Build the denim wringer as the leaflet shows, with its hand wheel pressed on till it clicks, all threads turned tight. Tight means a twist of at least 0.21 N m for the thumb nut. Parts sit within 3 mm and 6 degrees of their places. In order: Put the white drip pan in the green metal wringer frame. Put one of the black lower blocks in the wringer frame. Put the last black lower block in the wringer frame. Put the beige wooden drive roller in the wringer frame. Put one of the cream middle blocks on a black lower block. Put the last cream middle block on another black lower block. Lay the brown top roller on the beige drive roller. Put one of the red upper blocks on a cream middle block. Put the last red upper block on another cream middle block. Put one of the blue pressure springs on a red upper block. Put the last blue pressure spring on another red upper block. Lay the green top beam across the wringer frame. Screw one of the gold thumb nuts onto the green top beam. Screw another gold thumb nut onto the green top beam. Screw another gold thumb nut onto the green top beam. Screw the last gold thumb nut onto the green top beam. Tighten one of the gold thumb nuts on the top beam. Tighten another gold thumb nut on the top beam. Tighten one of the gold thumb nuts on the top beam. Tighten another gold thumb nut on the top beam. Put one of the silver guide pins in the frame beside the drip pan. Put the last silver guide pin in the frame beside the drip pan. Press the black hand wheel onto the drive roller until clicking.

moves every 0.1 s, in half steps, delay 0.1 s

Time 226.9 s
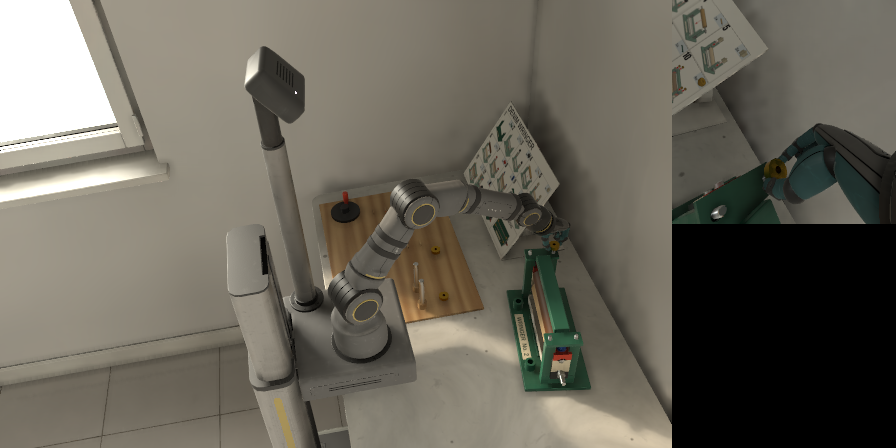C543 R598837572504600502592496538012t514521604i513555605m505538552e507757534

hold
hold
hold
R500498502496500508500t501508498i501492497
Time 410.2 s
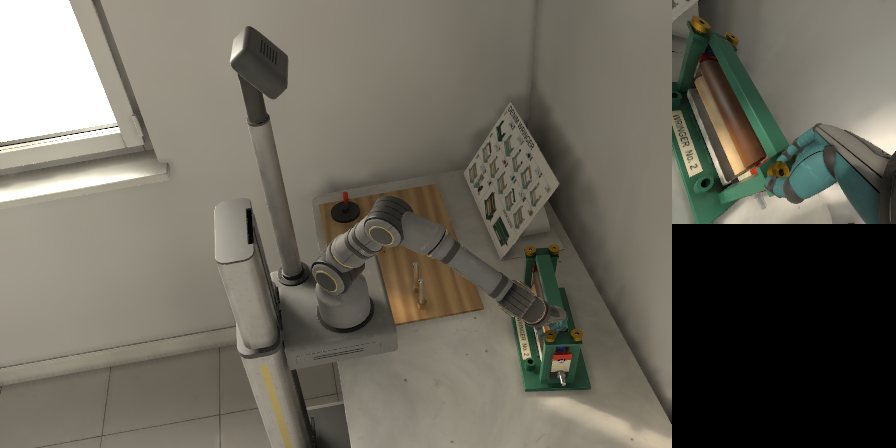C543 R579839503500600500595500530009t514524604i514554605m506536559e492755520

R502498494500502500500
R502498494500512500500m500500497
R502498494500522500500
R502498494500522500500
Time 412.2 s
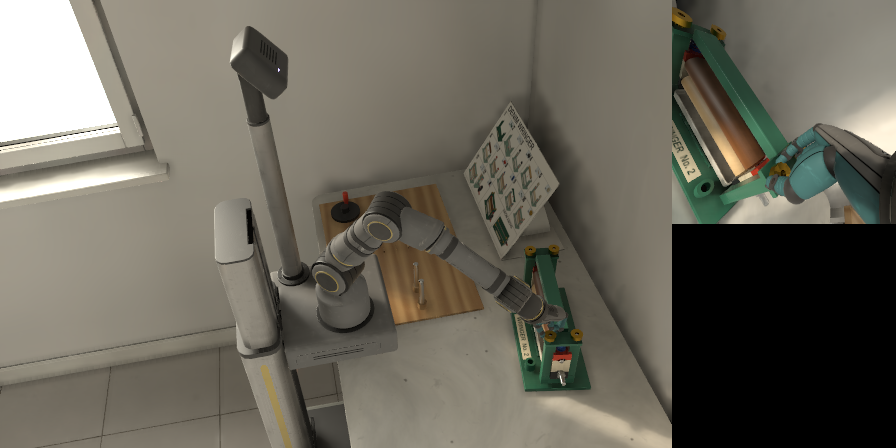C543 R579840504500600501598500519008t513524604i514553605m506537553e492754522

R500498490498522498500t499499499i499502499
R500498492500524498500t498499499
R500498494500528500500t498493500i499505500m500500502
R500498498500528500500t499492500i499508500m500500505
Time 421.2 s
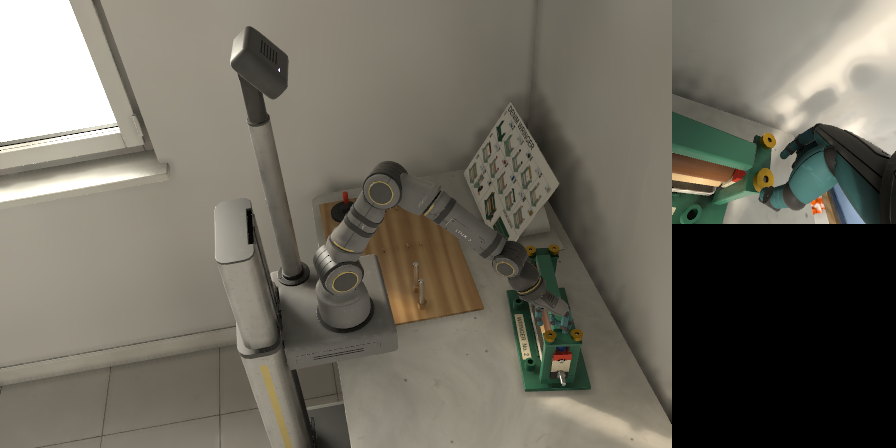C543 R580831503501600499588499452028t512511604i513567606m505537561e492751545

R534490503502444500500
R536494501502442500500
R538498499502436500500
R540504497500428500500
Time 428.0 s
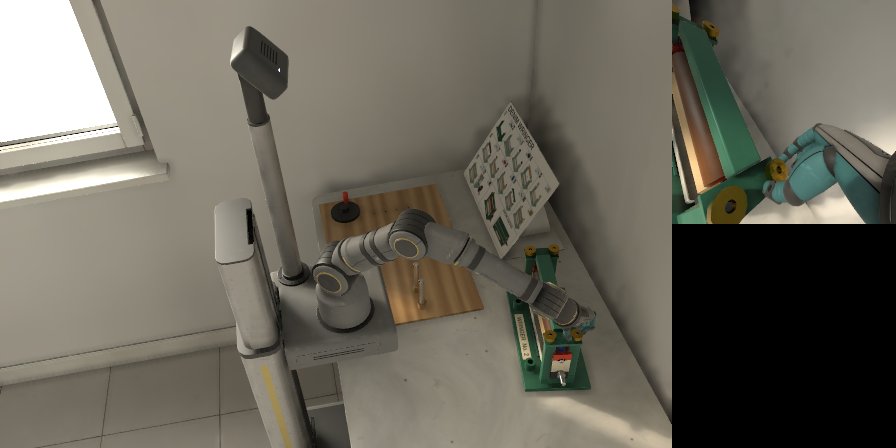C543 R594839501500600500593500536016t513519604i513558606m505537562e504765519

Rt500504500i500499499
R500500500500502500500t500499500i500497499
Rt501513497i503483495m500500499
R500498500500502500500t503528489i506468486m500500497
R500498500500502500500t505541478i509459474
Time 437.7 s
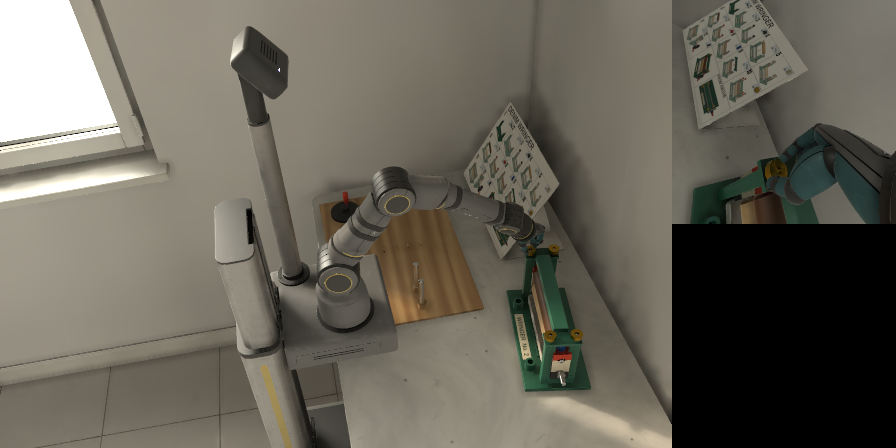C543 R582839572500600500581500559009t512524604i513555605m506536556e496754542

hold
R502498498500506500500
R502498498500516500500t507538479m500501499
R502498498500526500500
R502498498500530500500
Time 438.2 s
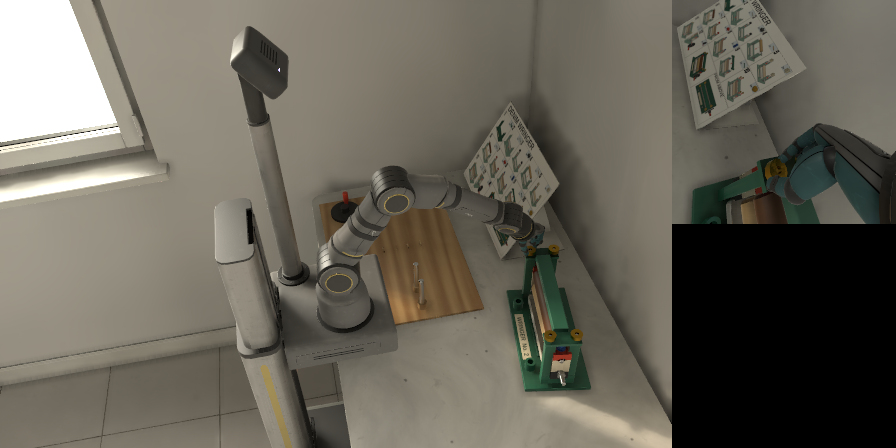C543 R582839572500600500583500556009t511524604i513555605m506537554e496753543

R502498498500532500500
R502498498500534500500
R502498496500534500500
R502500496498534500500t512538478i508460475m500501499
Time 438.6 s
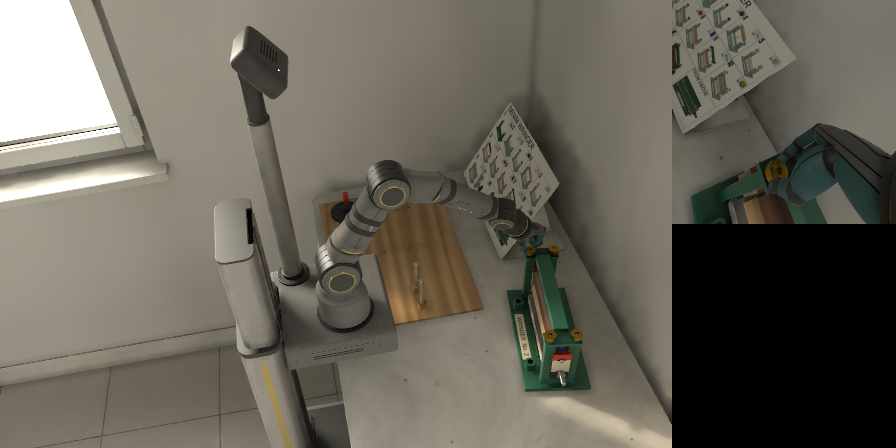C543 R582839572500600501592500540009t508524603i514555605m506537553e494752547

R502500494498530500500
R502498494498524500500
R502498494500518500500
R500500498500494500500t516538478
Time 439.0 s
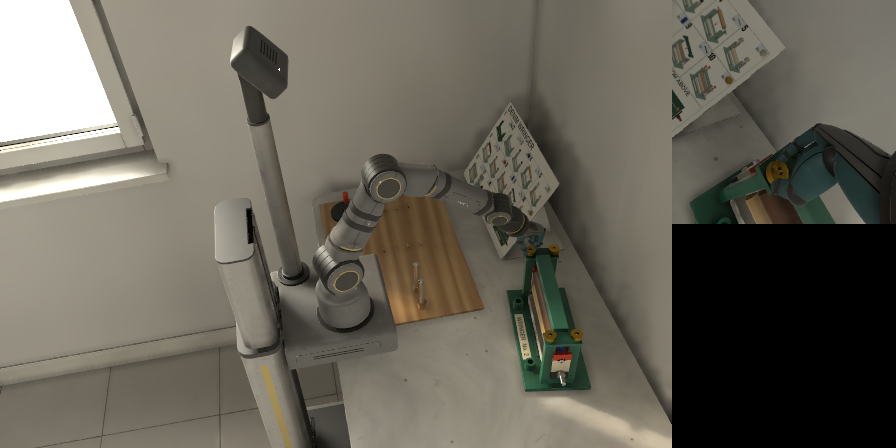C543 R582839573500600500596500526009t505525603i514555605m506538552e492752552

R500500496500490500500
hold
Rt518538477i508461476
hold
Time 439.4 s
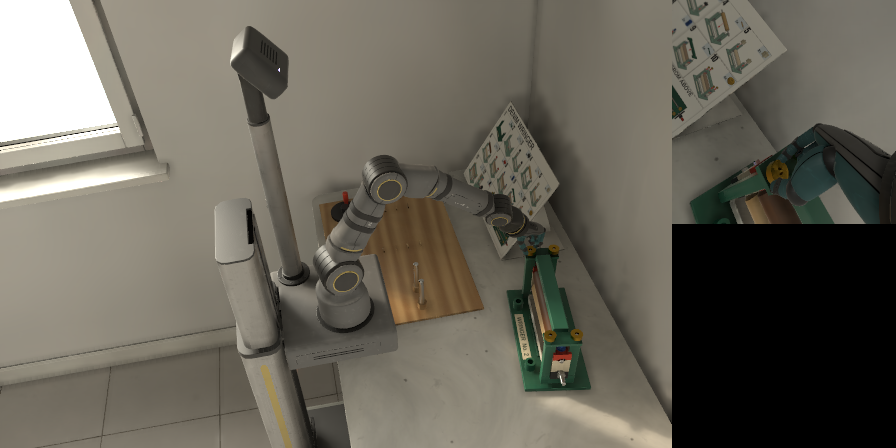C543 R582839573500600500596500530009t506525603i514555605m506538552e492752551

R502500494500504502500
R502500492500510502500
R504500488500514502500
R500500498500498500500
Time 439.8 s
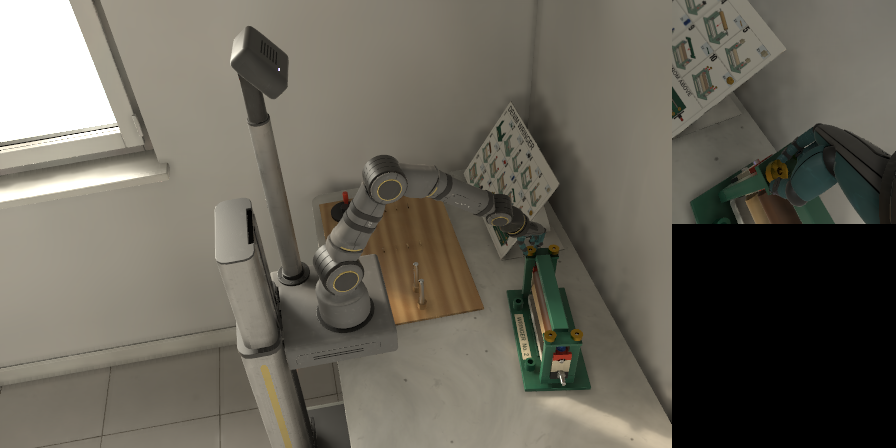C543 R582839572500600500596500528010t507524603i514555605m506538552e492752551

Rt517539477
hold
hold
hold
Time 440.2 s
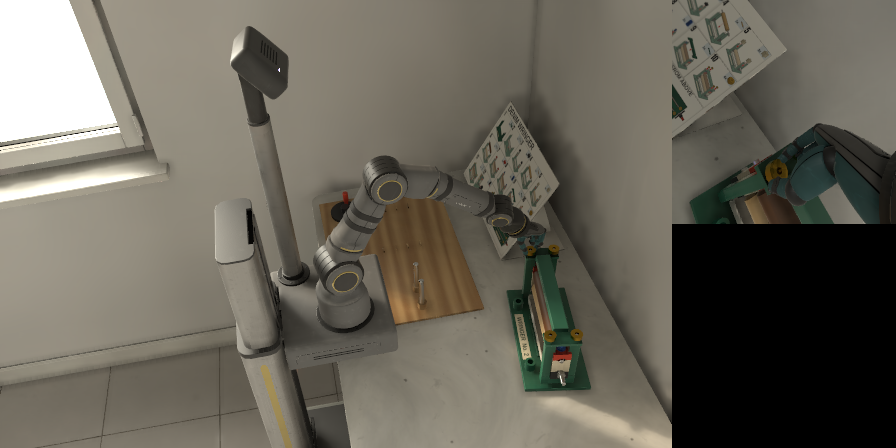C543 R582839572500600500595500530010t509524603i514555605m506538552e492752551

R500498496500506500500t517540476i509462477
R502498492500510500500
R502498492500512500500
R500500500500498500500
hold
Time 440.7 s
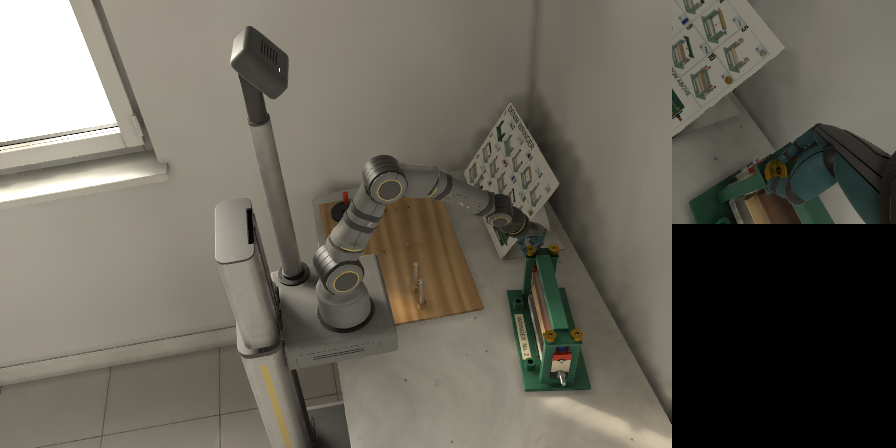C543 R583839572500600500596500528010t511523604i513555605m506538552e492752551

hold
Rt515540475i510463478
hold
Rt512533484i506470486
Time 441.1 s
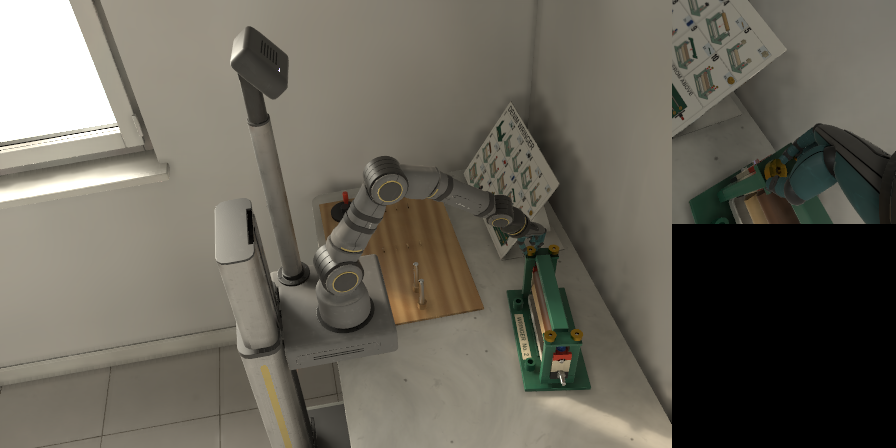C543 R583839572500600500595500531011t512523604i513555605m506538552e492752550

R498498500t503512497i501489497
R498496500t498500500i500501500
R500496500t499499500i500501500
R500494498t500498500i500501500
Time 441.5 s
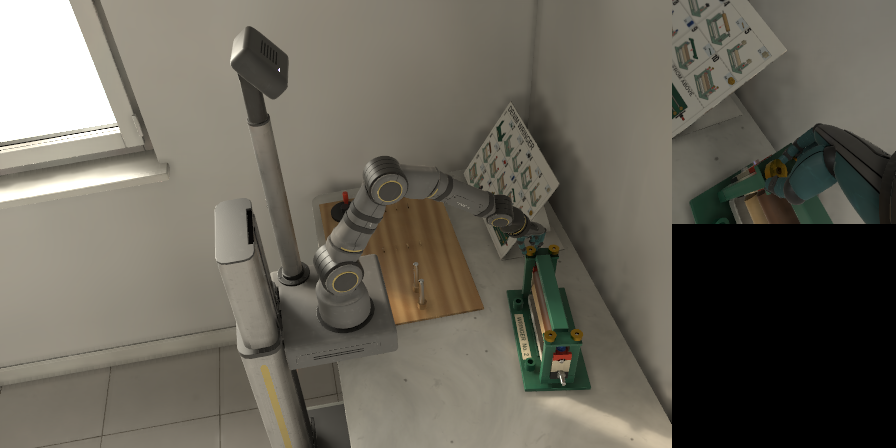C543 R582839572500600500595500531012t512522604i512556605m506538552e492752550

R500490498500502500500i500501500
R500486498t501494500i500505500m500499502
R500474500t501491500i500511500m500499505
R500466500t501493500i501509500m500498506
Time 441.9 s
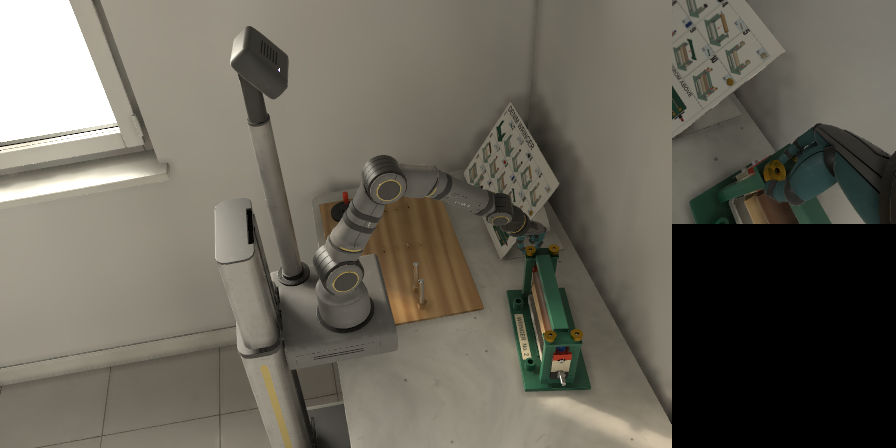C543 R582838572500600500595500530016t512519604i512559605m506538553e491752551

R496462502502494500500i500504500m500499506
R486466504506488502500i500499500m500500505
R460468513510476504500
R431474524514466506500
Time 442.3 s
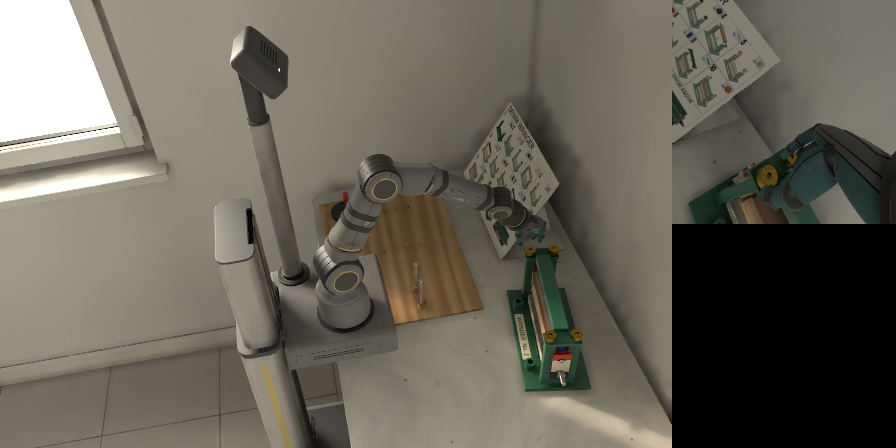C543 R582832573500600501595500532026t513513604i513567606m506536560e489750550

R405486534516458508500m500500501
R389502537518454510500
R377524537520450515500
R371542535520448517500
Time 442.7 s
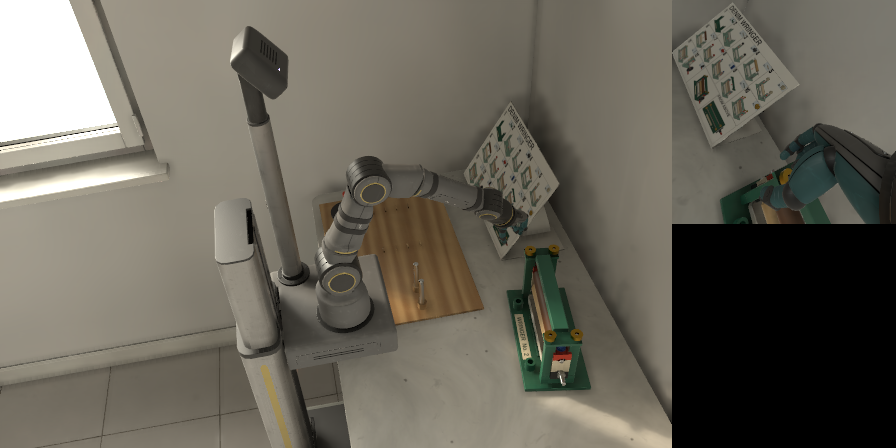C543 R569830577495600508586500550026t513512604i513566606m506537562e482747545

R365560533520444519500
R365572527518444518500
R369580521517444520500
R382580513515446520500
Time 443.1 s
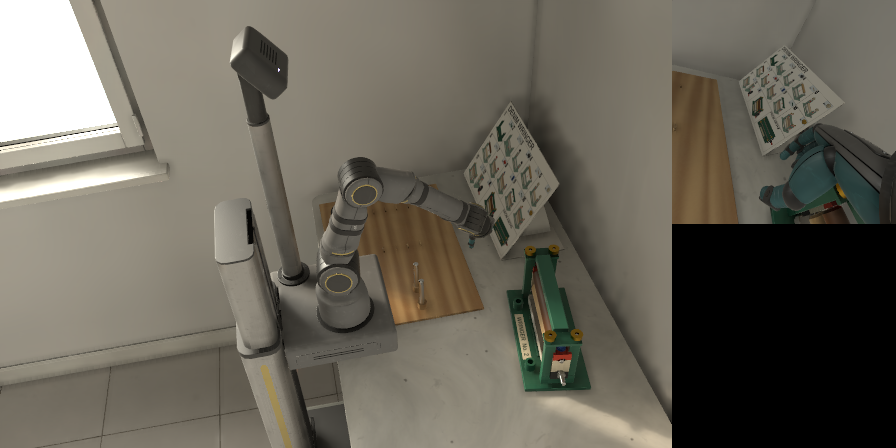C543 R547838583483597515568501573026t513512604i513566606m506537562e479745542

R406568508513452520500
R434556502510460516500
R462534501506474512500
hold
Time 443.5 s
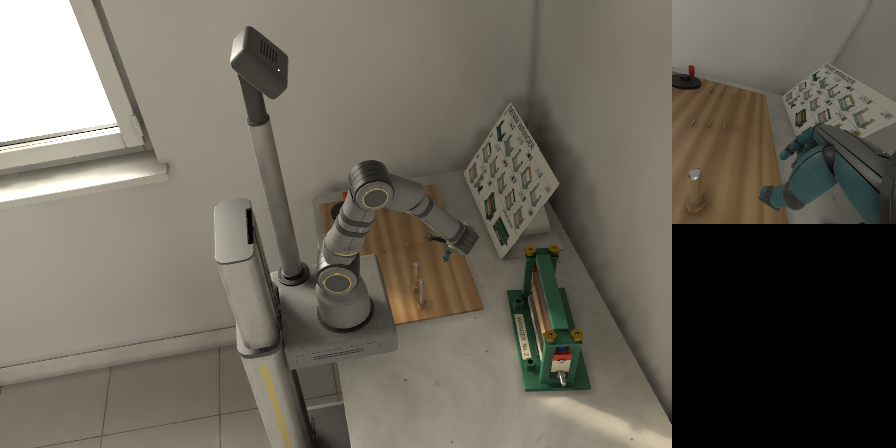C543 R530849585469594516545500589026t513512604i513566606m506537562e485748542

hold
R500500498
hold
hold
hold
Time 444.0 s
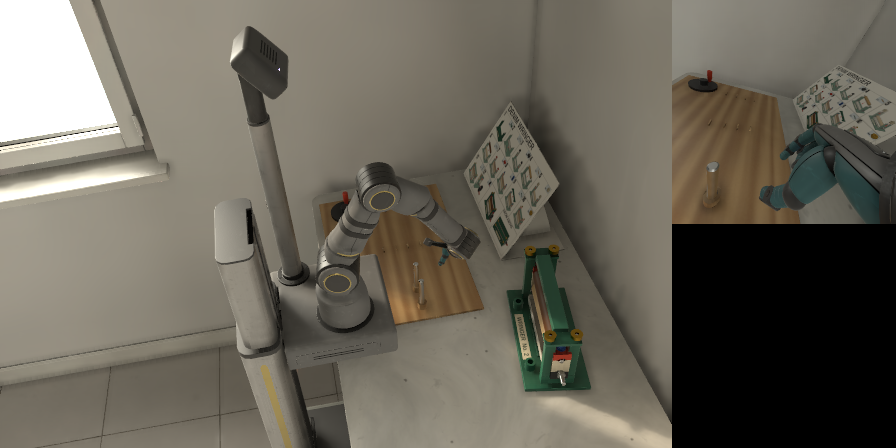C543 R528852585465592515540500592026t513512604i513566606m506537562e488749541

B499499500
B492494500
B479486500
B467478501
B461474501
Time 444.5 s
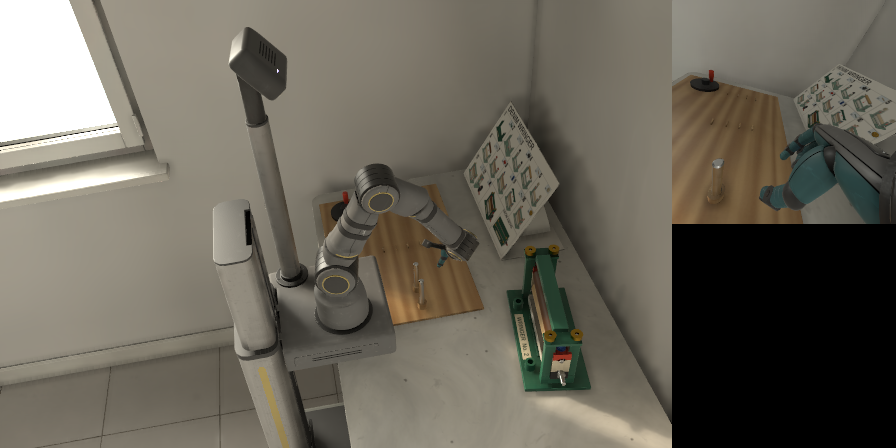C543 R526852583465592515540501592026t513512604i513566606m506537562e485749539

B465475501
B476483500
hold
hold
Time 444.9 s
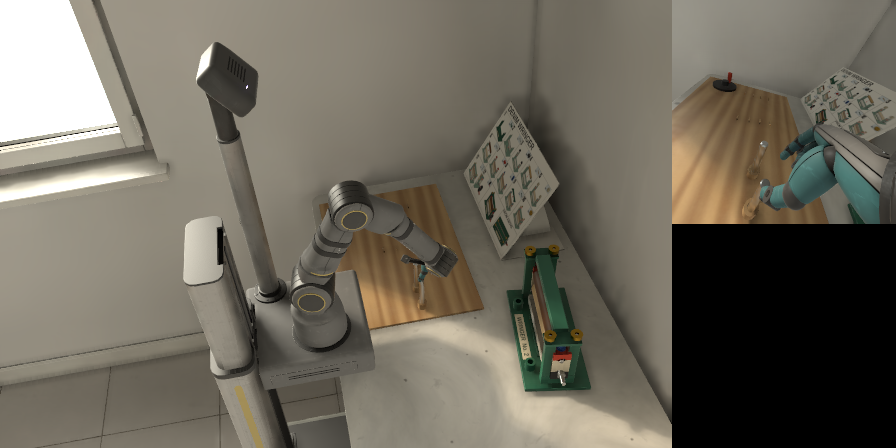C543 R512851571465593515540500592026t513512604i513566606m506537562e473749528

hold
hold
hold
hold
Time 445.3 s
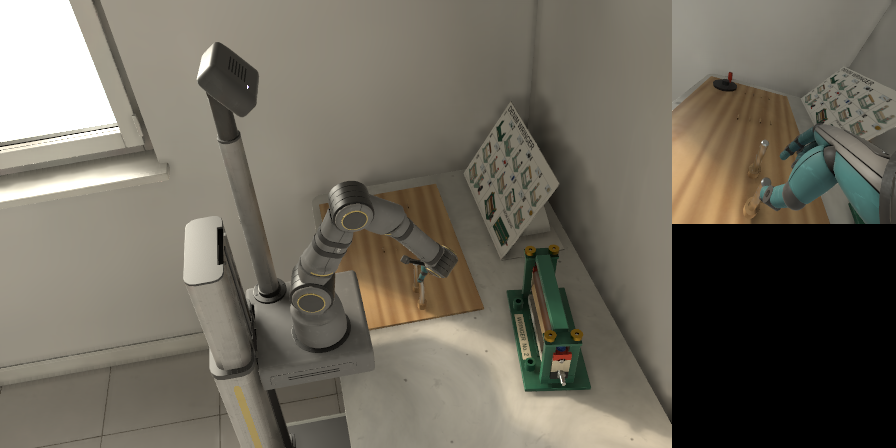C543 R512852572465592515540500592026t513512604i513566606m506537562e472749528

hold
R496518498t500505500i500495500
R494536496500498500500i500494500
R492546496t500505500i500494500
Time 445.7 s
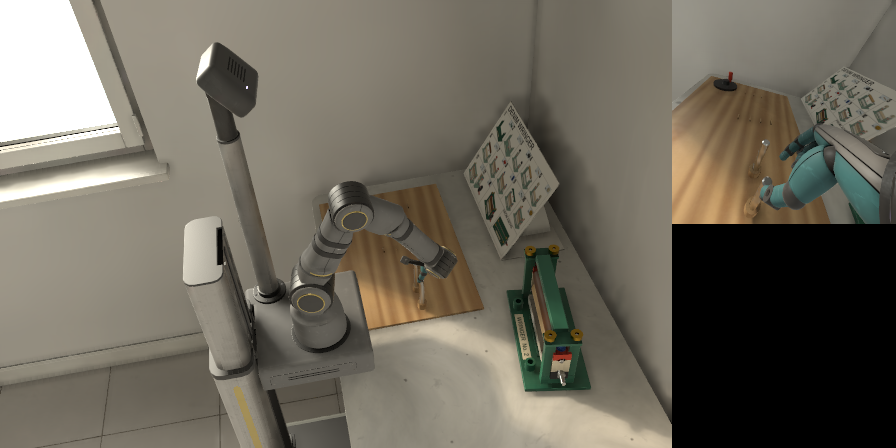C543 R512853572465592515540500592023t513514604i513563606m506537562e473749528

R496544496t500504500i500494500
R496536498t500504500i500494500
R498532498i500494500
Rt500504500i501494500
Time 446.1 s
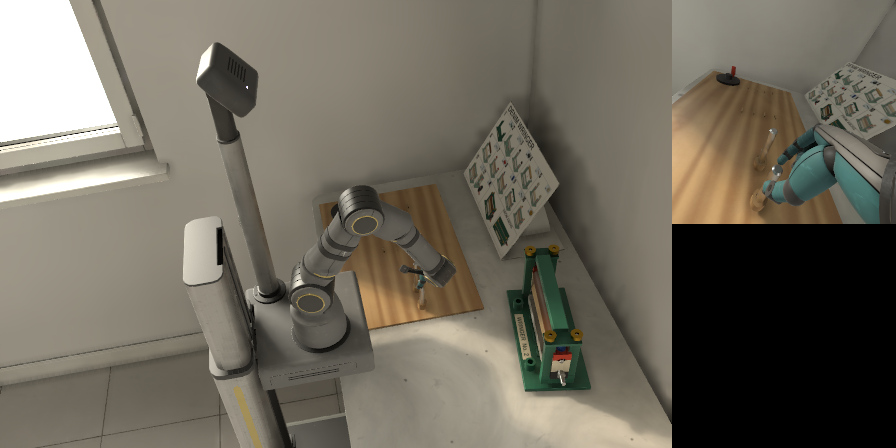C543 R511860571465592514539500592014t513519604i513556606m506537562e478752527

Rt500504500i501494500
Rt500504500i501494500
Rt500504500i501494500
Rt500504500i501494500
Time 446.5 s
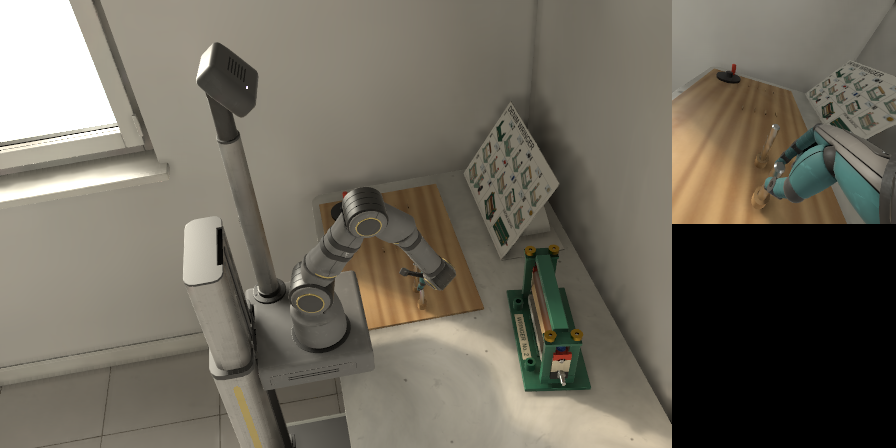C543 R511862571465592514539500592008t513523604i514550606m506537562e480753527

Rt500502500i500497500
Rt500504499i500494498
Rt501508498i501491496m500500498
Rt501511497i502488495m500500497
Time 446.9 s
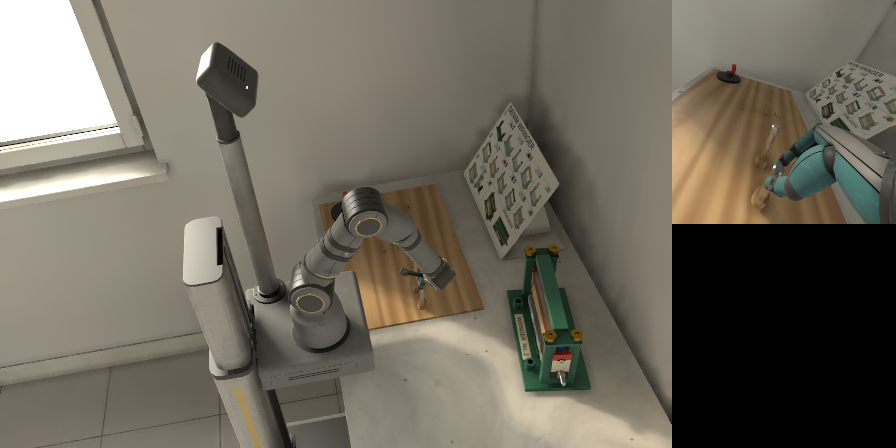C543 R511862571465593514539500592005t513524605i514547606m506537562e480753527

Ri502490496
R502500500t501513497i502489496m500500497e502502490
Re505504472
Rm500500497e507508454
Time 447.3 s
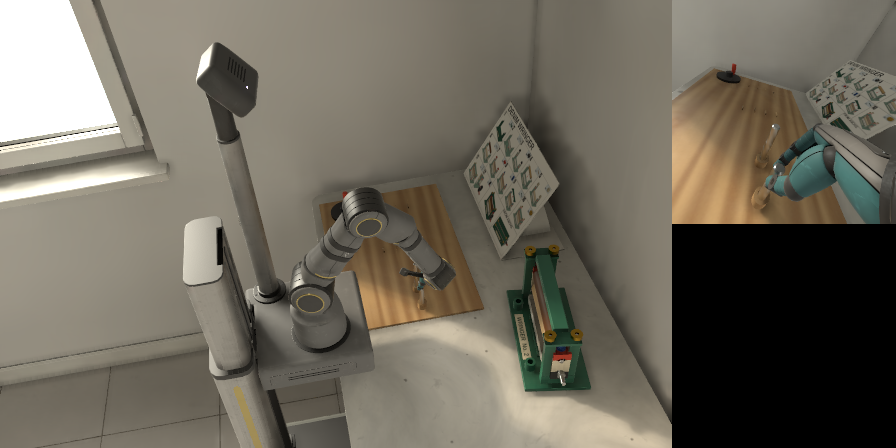C543 R511862571465593514539501592004t513525605i514546606m506537558e480753526

R500500498502500500500e508510442
Re508514438
Rt500511496i501487495m500500498e508518436
Re508520434
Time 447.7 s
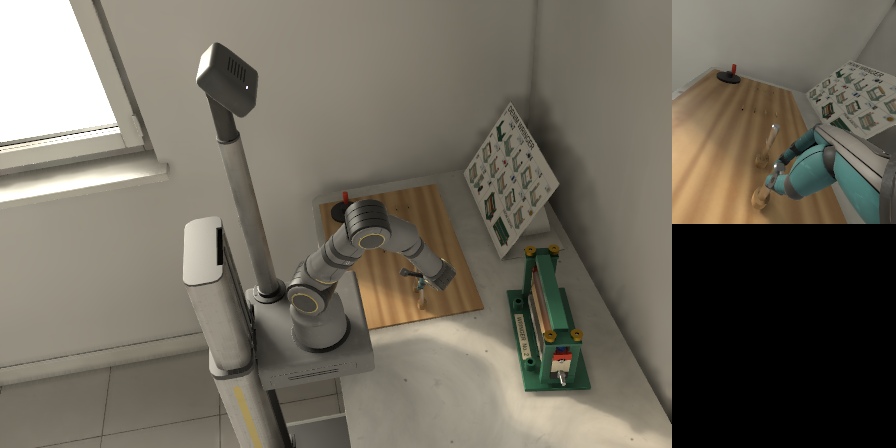C543 R511862571465592515539500592003t513526605i514547606m506537556e481755519

Re508524434
Rt501511497i502488496m500501498e506526434
Re506528440
R502498500
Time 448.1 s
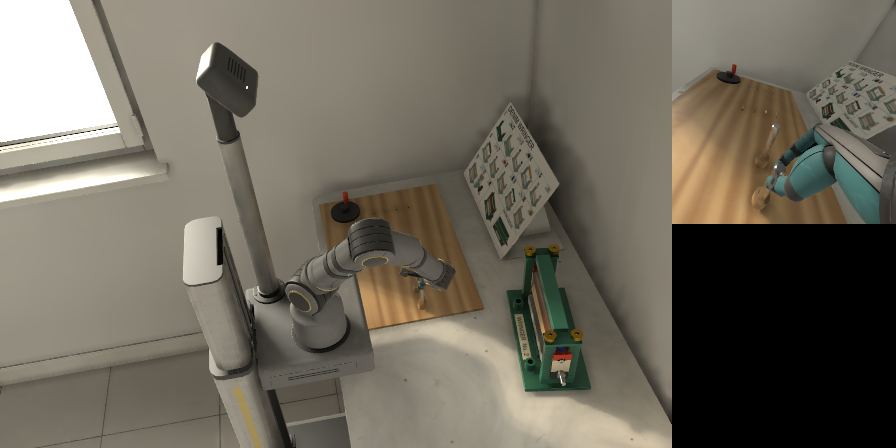C543 R511862571465592515539500592004t512525604i514546606m506537554e482758508

R502494500
R502478500500500498500
R500462500
R500450500500504498500
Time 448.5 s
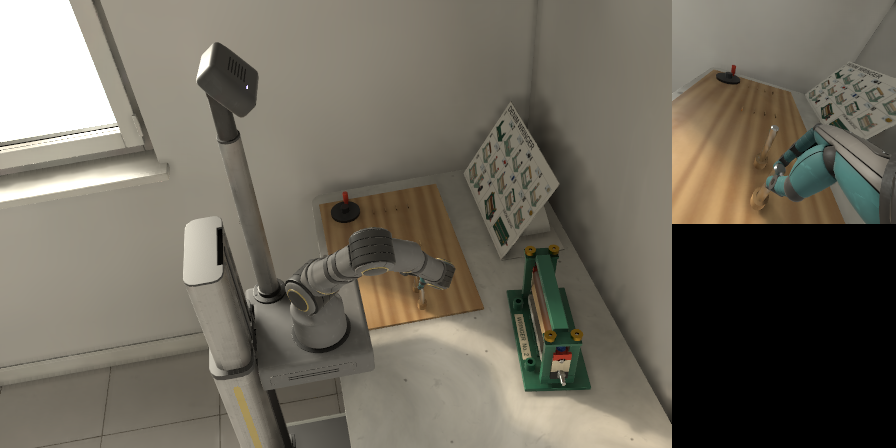C543 R511860571465593515539500592004t512525604i514546606m506538553e482760504

R502448496502512500500
R508450490502530500500
R518450483502550500500
R533448469500570500500
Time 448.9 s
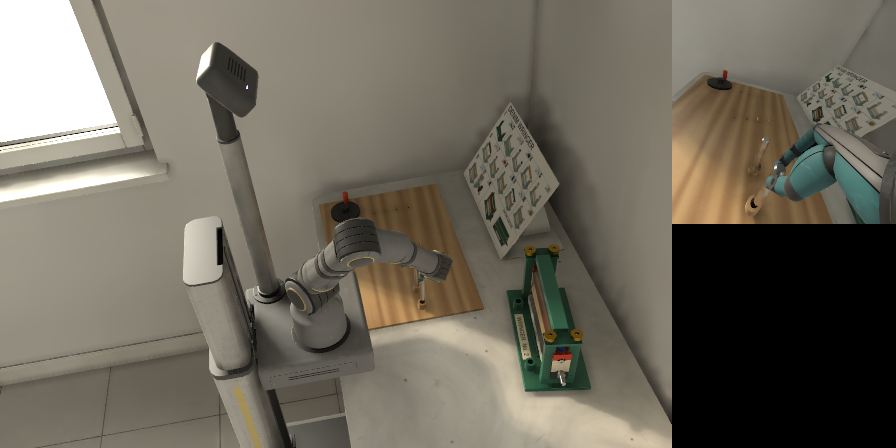C543 R512852571467593519547499588004t512525604i514546606m506538553e475754505

R547444455500586500500e401454525
R560446442500594500500
R568452432500598500500
R574462426500600502500
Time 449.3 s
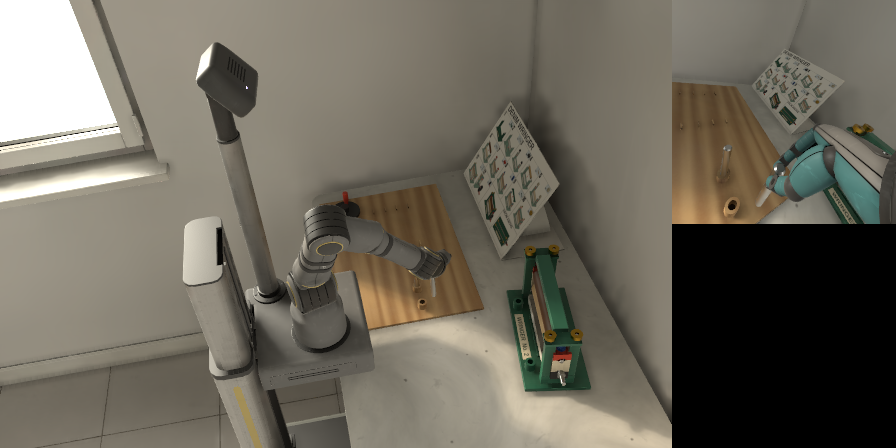C543 R520843564480593531582499558004t512525604i514546606m506538553e460747509

R578470422500600502500
R580476418500600500500
R584480416500598500500
R586488414500598498500e516502498
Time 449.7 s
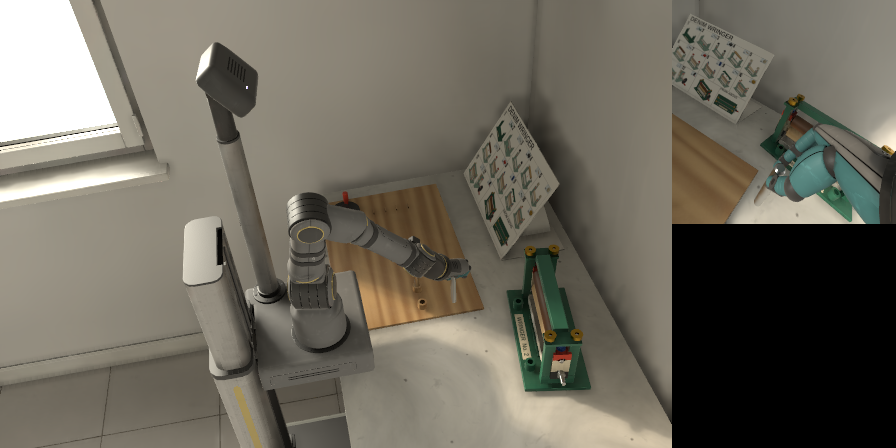C543 R532838552498593537600500506004t512525604i513546606m506538553e451744516

R586494414500598498500e536508485
R586500414500600498500e559520450
R584508412500600500500e580532438
R582518412500600502500e596544437
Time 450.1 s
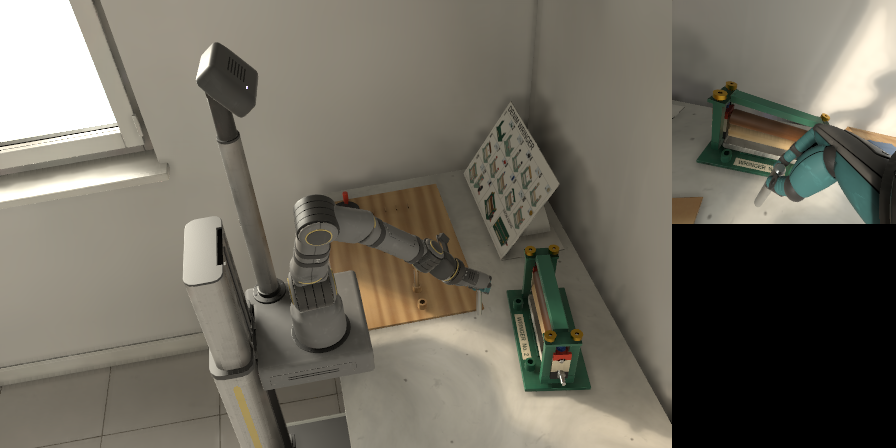C543 R547837538519592533588499453004t512525604i513546606m506538553e455745514

R578526414498600502500t502512497e607556449
R574534416498600502500e615566463
R570540420498598502500
R566548430498594502500
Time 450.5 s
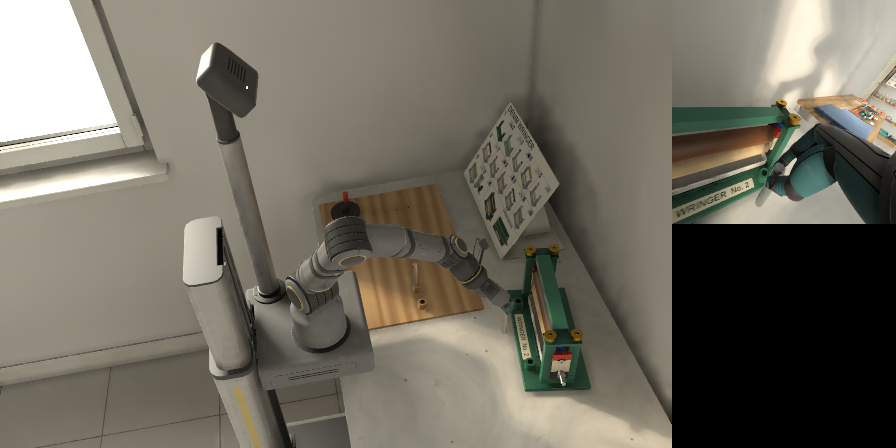C543 R560840524533592520550500414004t513525604i513546606m506538553e470752505

R560552440498588502500
R549550459496574502500
R539544475496556500500
R522530489496532500500
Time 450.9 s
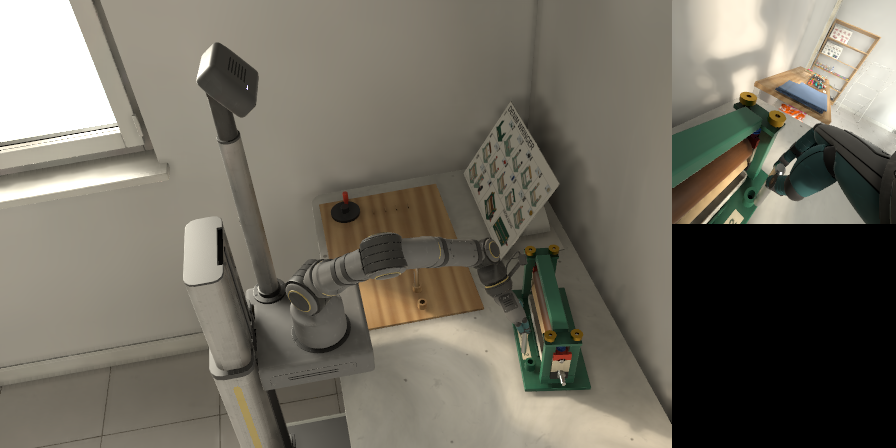C543 R569848514537593502506500400004t513525604i513546606m506538553e487765504

hold
hold
hold
R500500500500500500500
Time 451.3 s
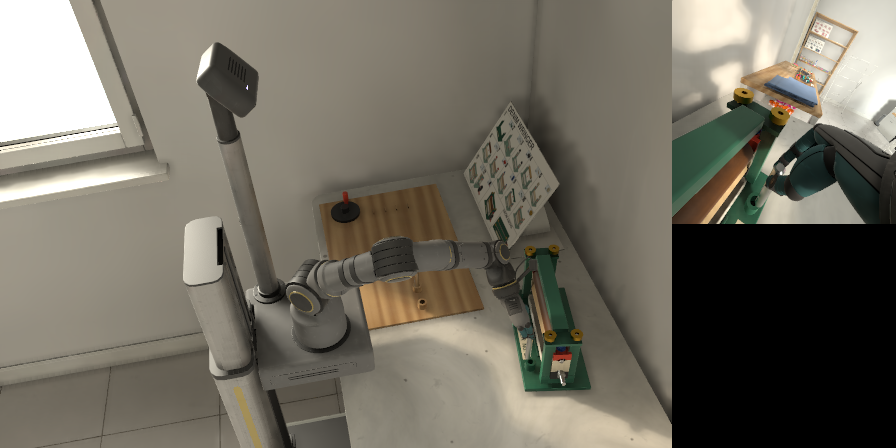C543 R571851513537593497495499400004t513525604i513546606m506538553e493770506

hold
R504502498502500498500
R508506492504500496500
R510510488
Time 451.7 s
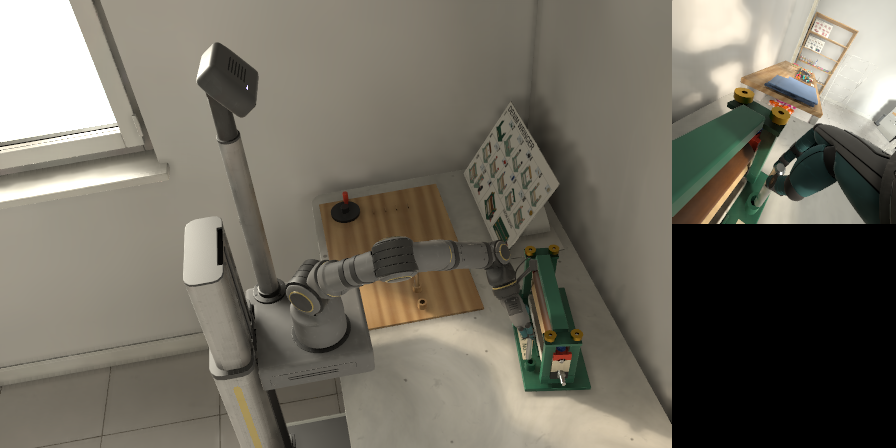C543 R571851513538593498495499400004t513525604i513546606m506538553e493770506

R508514490504500498500
R504514494
R502514498
R500512500
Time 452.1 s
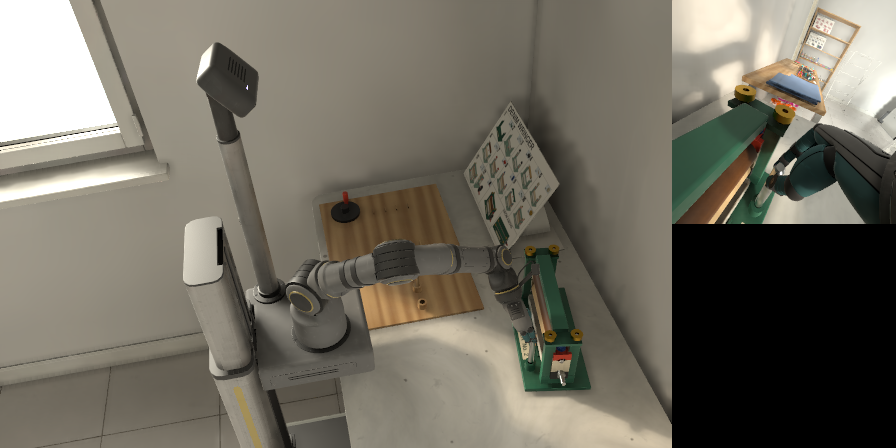C543 R573853512539592500495501400004t513525604i513546606m506538553e494771505

hold
hold
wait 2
R500508498
R498518498
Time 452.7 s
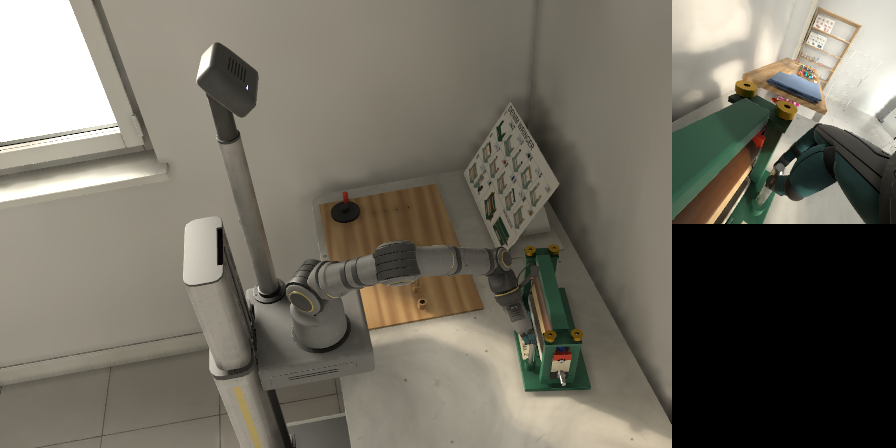C543 R573855512539592500495502400004t513525604i513546606m506538553e494772505

R498528498
R498530498
R500522498
R500512500
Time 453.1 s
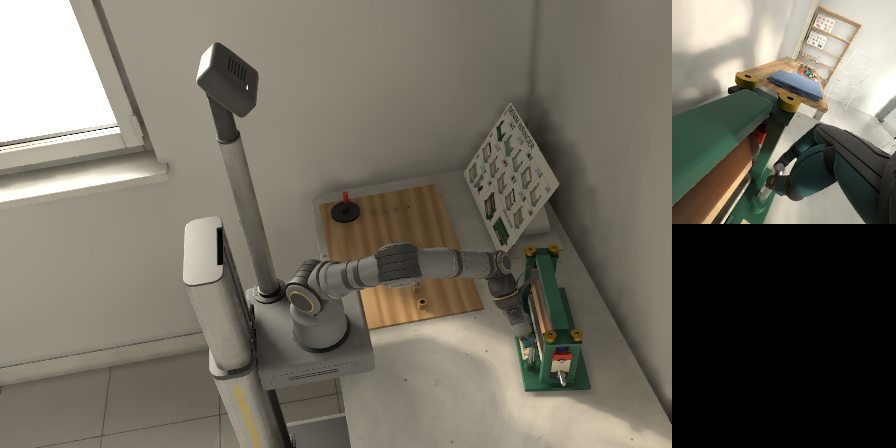C543 R572859511539592500495502400004t513525604i513546606m506538553e495774505

hold
hold
hold
Rt501508498i501491497
R500498498t500503499i500497499
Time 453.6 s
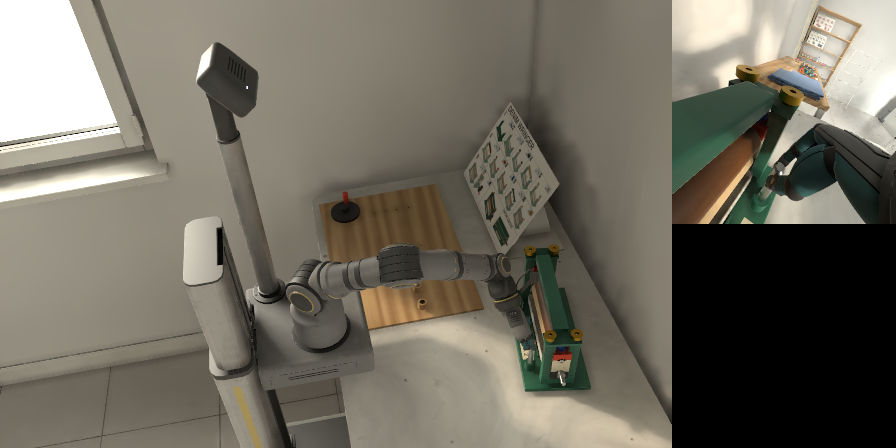C543 R572860511539592500495502400004t513525605i513546606m506538553e496775505

R500496498t500499500i500501500
R500494498t500499500i500501500
R500486500t500498500i500502500
R500480500498500498500t500498500i500502500
R500472500t500495500i499507500m500500501
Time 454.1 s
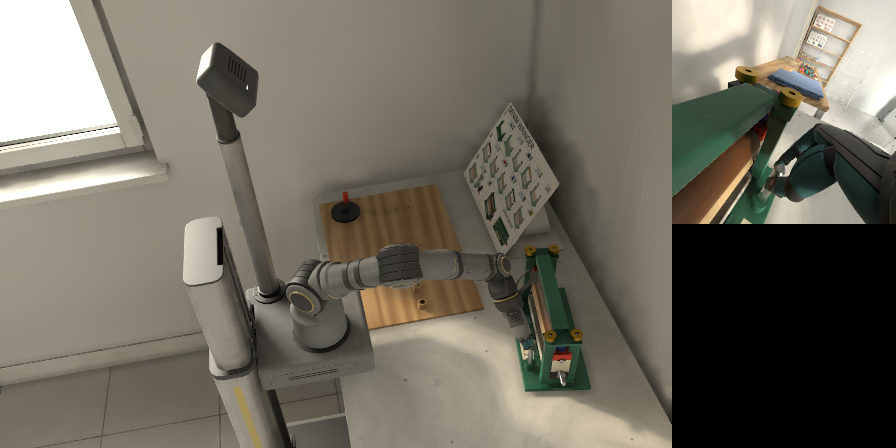C543 R572859511539592500495502400007t513523605i513548606m506538553e496774505

R500468500t500490500i499513499m500500503e490488496
R500464500t500488500i499516499m500499505
R494462500t500492500m500499503
R478458501t500497500i500506500m499499506
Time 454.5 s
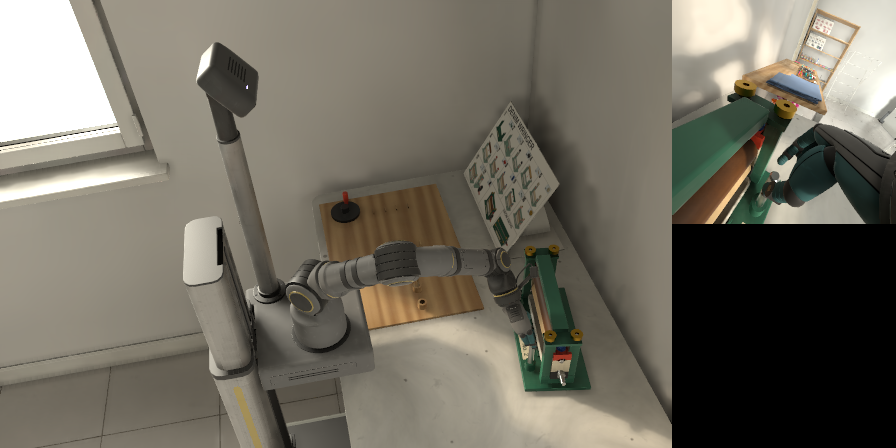C543 R572855511540592499496501400021t513515605i512560606m506537556e494772505

R460454503500496502500t500501500
R448456509500484506500m500500504
R440462514500466512500
R433476536497444520500
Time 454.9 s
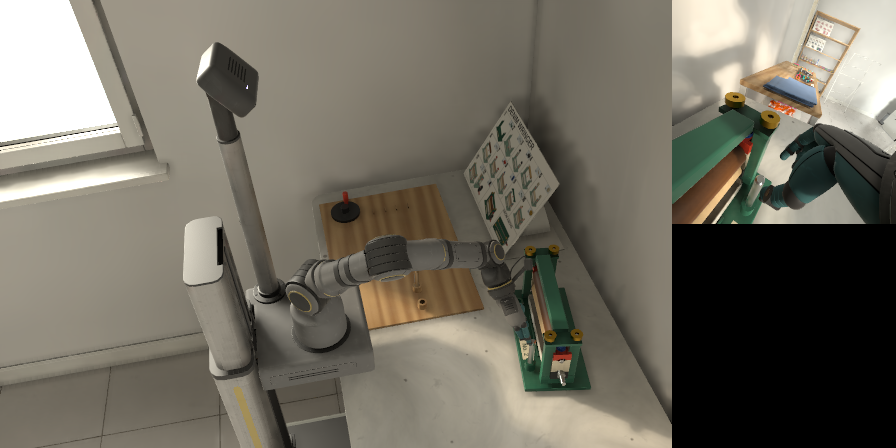C543 R568848512539592500498501400026t513512605i512566605m505536561e489766505

R426488558495426526500
R416500580491414530500e436452506
R409506594487410530500e440456514
R403508603483408528500e443460522
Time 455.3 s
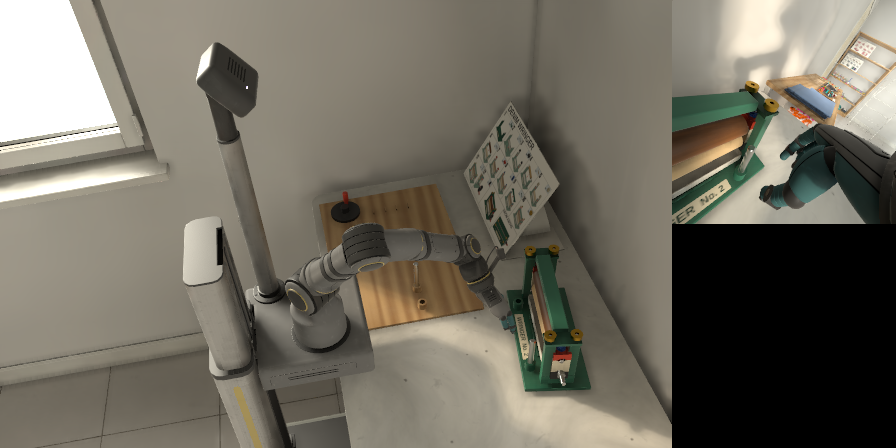C543 R558845518528596508527500404026t513513605i512566605m506537562e478756505

R399508611479408525500e447462533
R395506617477408523500e453466537
R393506621473408521500e459472539
R395504625472408517500e469478539
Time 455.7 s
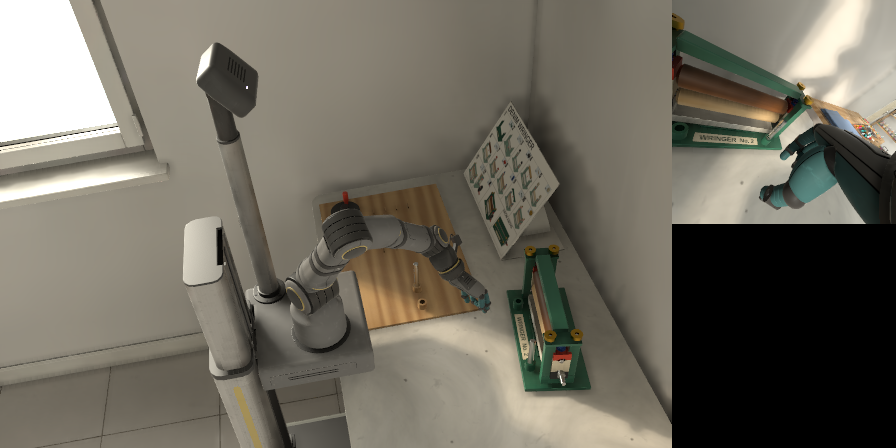C543 R539846538507600507575499434025t513513605i512566605m506537562e469750509

R398504627470408513500
R402504631470408509500
R408504632470408505500
R418506630470408501500
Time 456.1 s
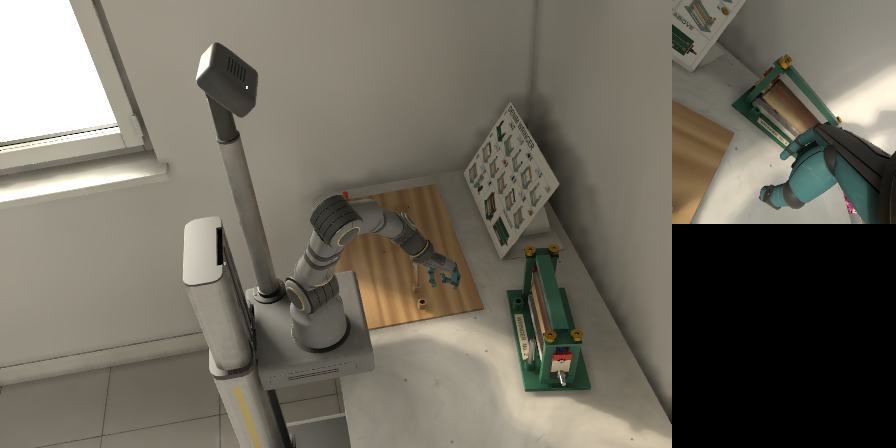C543 R522847557499600491598499479025t513513605i512566605m506537562e465747516

R429508626470408497500
R443514614472412493500
R457518599474418491500
R474522571480432491500
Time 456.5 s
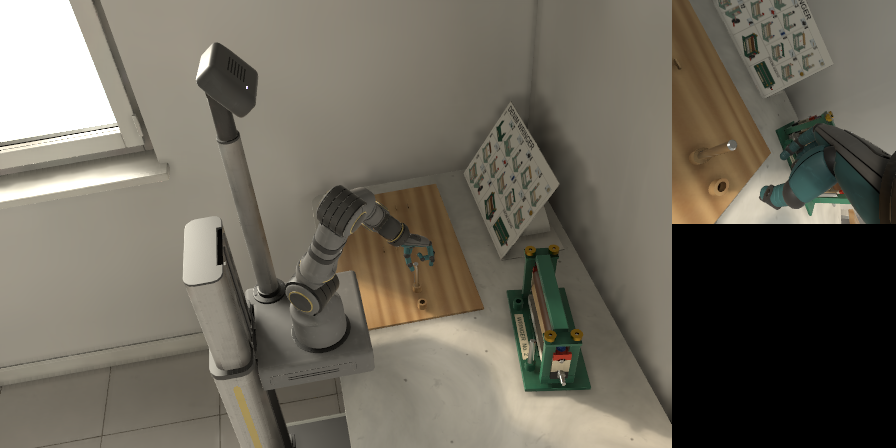C543 R510848577509596475595499530025t513513605i512566605m506537562e469748524

R487522546486448492500
R495516522492468496500
hold
hold
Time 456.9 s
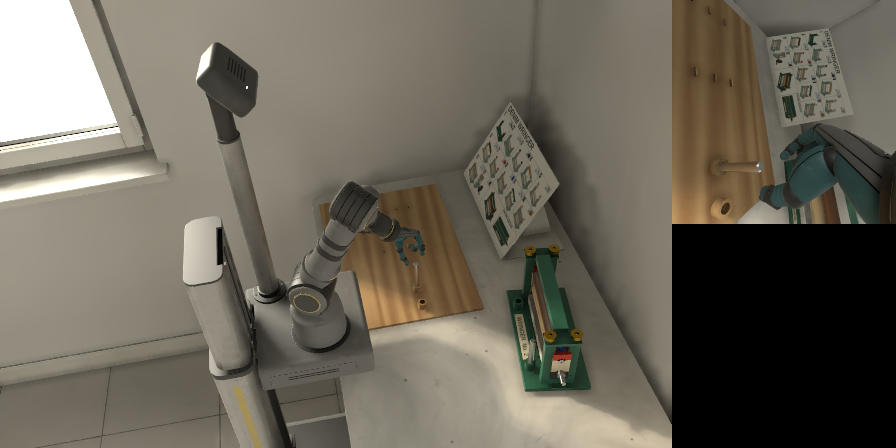C543 R508851586521593471582499558025t513513605i512566605m506537562e475750528

hold
hold
hold
R504516500t500503500i500497500
R506534500500502498500t500505500i500494500
